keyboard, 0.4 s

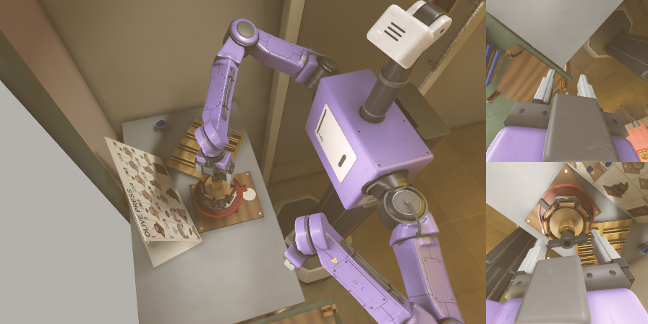R -72 856 469, -1 100 0, -95 0 32, 89. L 162 824 197, 0 100 0, 70 0 71, 47. Base. Camera 1085, 2 86 52, 100 -2 0

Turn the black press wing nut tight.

R> d9 w25
